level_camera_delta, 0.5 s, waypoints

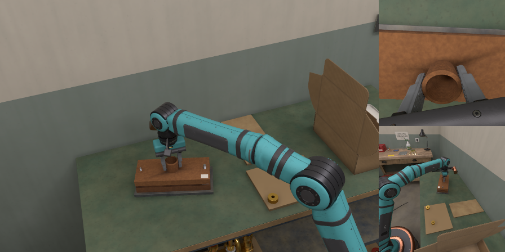R -149 1042 1119, 0 100 -1, -97 0 -25, 48. Base. Camera 1138, -5 61 79, 100 8 0

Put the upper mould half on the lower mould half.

R500508500501500500487 B500500500
